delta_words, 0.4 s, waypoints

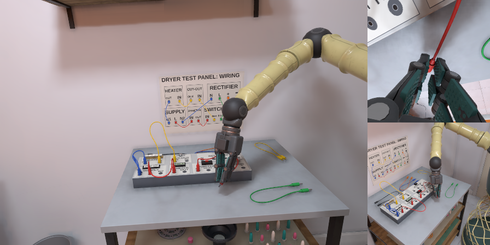R 109 431 725, -23 94 -26, 76 0 -65, 11. Camera 499, -2 30 95, 100 6 0

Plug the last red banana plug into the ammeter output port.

R up 12 tipaway 0 close 10
